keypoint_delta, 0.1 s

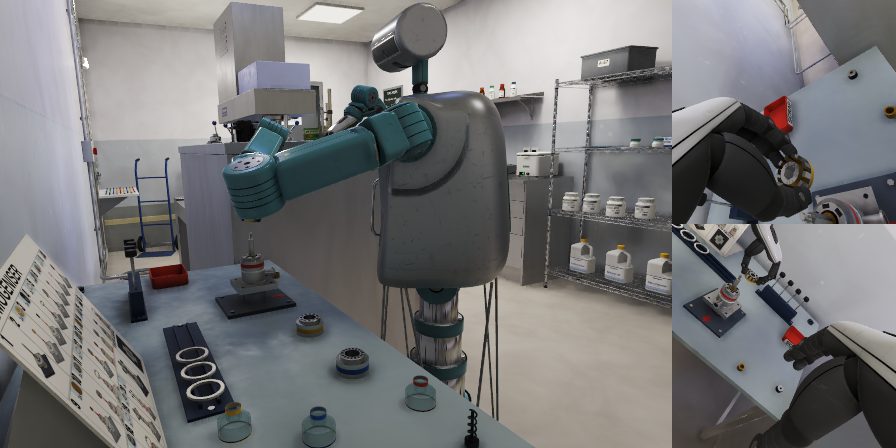R 11 44 1408, 0 100 0, -89 0 -45, 96, tips 15 -12 123, 21 106 124, 4 106 125. L -219 170 1113, -1 100 0, 75 1 -66, 31, tips 15 -24 124, 24 -69 125, 6 -69 125. Base. Camera 393, -1 18 98, 100 3 0

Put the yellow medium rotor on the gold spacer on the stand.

R500500500500500500500500501t500500500i500500500m500500500 L500498471486499506517500495t501488497i499507498m500507498
